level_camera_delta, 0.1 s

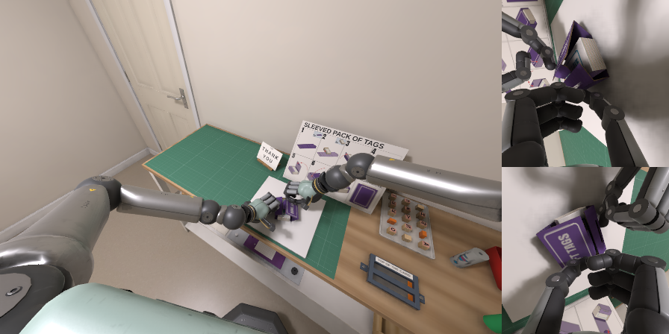R 173 596 405, -45 87 22, -77 -50 40, 0, tips 0 0 145, 23 11 108, 0 12 109, -23 11 108. L 89 626 384, 62 60 50, -47 80 -38, 0, tips 0 -1 145, 23 -11 108, 0 -12 109, -23 -11 108. Base. Camera 666, 0 70 71, 100 0 0

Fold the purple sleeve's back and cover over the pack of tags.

R514496496501500502500t500501499i500500500m500500500r500500500 L497501500500500500501t500501500i500500500m500500500r500500500
